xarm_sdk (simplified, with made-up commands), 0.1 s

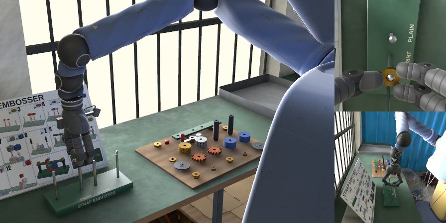R 706 247 949, 0 0 -100, -100 9 0, 13, tips 0 -20 158, 15 16 160, -15 15 160. Camera -291 751 1581, 70 -60 -40, -65 -76 0
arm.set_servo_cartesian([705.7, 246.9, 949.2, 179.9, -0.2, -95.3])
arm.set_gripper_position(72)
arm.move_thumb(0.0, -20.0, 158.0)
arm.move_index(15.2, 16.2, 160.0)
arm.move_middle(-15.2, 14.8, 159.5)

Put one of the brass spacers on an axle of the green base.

arm.set_servo_cartesian([704.8, 246.8, 921.8, 179.9, -0.1, -95.3])
arm.set_gripper_position(0)
arm.move_thumb(0.0, -18.1, 157.4)
arm.move_index(15.2, 13.7, 158.8)
arm.move_middle(-15.2, 12.4, 158.3)
